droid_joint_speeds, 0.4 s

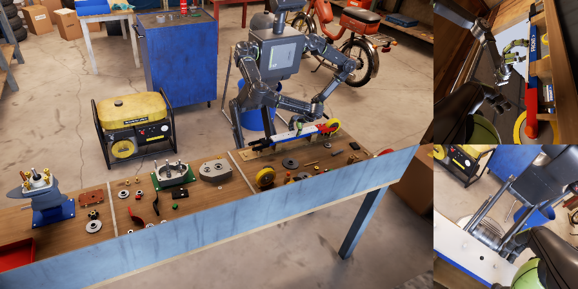R joints 75 13 -92 69 109 -100 -123, 412 -54 84, 1 1 -100, -100 0 -1, 36, tips 15 20 124, 24 71 125, 6 71 124, -10 43 56, -22 42 51. L joints 28 61 -110 103 -114 -82 83, 324 212 71, 100 -2 1, 2 87 -50, 53, tips 15 -13 124, 24 -81 126, 7 -81 125, -10 -40 66, -21 -39 60. Torso joints 441. Base. Camera 1489 -961 1089, -71 29 -64, 37 93 1

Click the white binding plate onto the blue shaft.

[-0.05, -0.02, -0.01, -0.07, -0.04, 0.02, -0.06, 0.78, 0.003, 0.003, -0.003, -0.001, -0.003, 0.000, -0.001, -0.003, 0.000, 0.000, 0.000, -0.003, 0.000, 0.000, 0.000, 0.00, 0.00, 0.00, 0.00, 0.00, 0.01, 0.00, 0.45, 0.000, 0.000, 0.000, 0.000, 0.000, 0.000, 0.000, 0.000, 0.000, 0.000, 0.000, 0.000, 0.000, 0.000, 0.000, -0.001, 0.000, 0.000, 0.000]
